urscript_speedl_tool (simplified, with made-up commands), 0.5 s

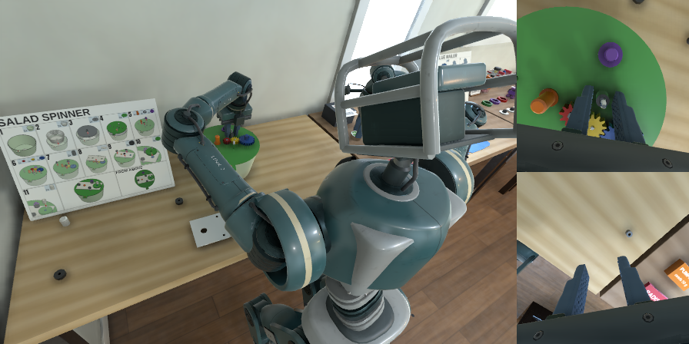R 396 492 780, 0 100 0, 13 0 99, 37. L -51 557 808, -11 98 17, 86 1 51, 24. Base. Camera 695, 6 68 73, 100 -9 0

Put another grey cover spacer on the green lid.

right: speedl(in_tool([-0.009, 0.034, 0.079, -0.01, -0.12, -0.19]), a=5)
right: rq_move(180)
left: speedl(in_tool([0.008, -0.010, -0.079, 0.00, 0.00, 0.00]), a=5)
left: rq_move(198)
set_base([0.000, 0.000, 0.000])
